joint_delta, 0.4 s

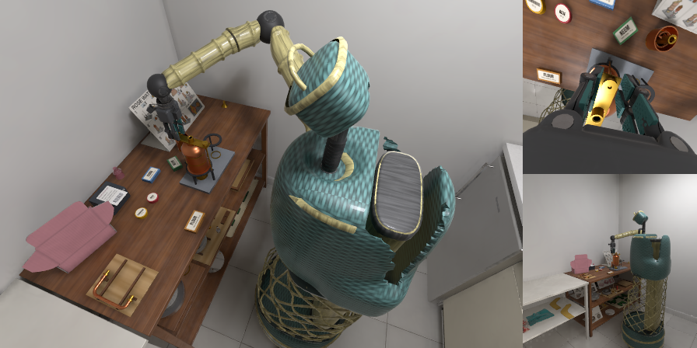R joints 124 44 57 107 -69 -77 -127, 712 -200 288, -1 0 -100, 2 -100 0, 32. Torso joints 668. Base. Camera 52 490 1091, 23 -58 -78, -94 -35 -1

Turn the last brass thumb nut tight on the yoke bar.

R482507523501486487296500 T501 B500500500
